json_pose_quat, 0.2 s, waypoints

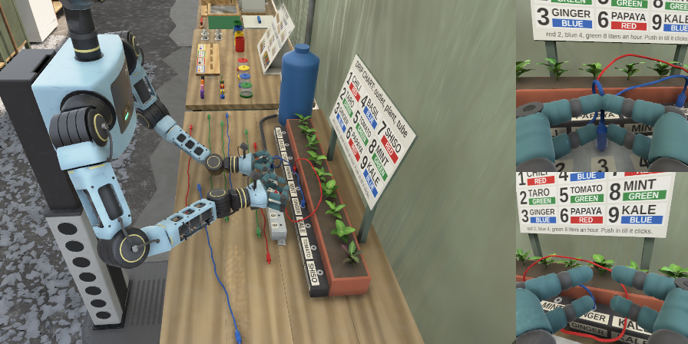R 576 -110 158, 97 25 0, 25 -97 0, 17, tips 19 -16 109, 19 17 109, -19 16 109, -19 -17 109. L 568 100 85, 99 -10 5, -10 -99 1, 0, tips 19 5 108, 19 -6 108, -19 -11 108, -19 11 109. Base. Camera 376 -958 926, 9 77 -63, 100 -9 3
{"right": {"position": [0.576, -0.110, 0.158], "rotation": [0.088, -0.702, -0.088, -0.702], "gripper": 0.017, "thumb": [0.019, -0.016, 0.109], "index": [0.019, 0.017, 0.109], "middle": [-0.019, 0.016, 0.109], "ring": [-0.019, -0.017, 0.109]}, "left": {"position": [0.568, 0.100, 0.085], "rotation": [0.040, 0.689, -0.032, 0.723], "gripper": 0.000, "thumb": [0.019, 0.005, 0.108], "index": [0.019, -0.006, 0.108], "middle": [-0.019, -0.011, 0.108], "ring": [-0.019, 0.011, 0.109]}, "base": [0.000, 0.000, 0.000]}

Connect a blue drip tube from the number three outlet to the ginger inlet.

{"right": {"thumb": [0.019, -0.016, 0.110]}, "left": {"position": [0.568, 0.100, 0.078], "thumb": [0.019, -0.004, 0.100], "index": [0.019, 0.009, 0.095], "middle": [-0.019, 0.005, 0.095], "ring": [-0.019, -0.005, 0.095]}}
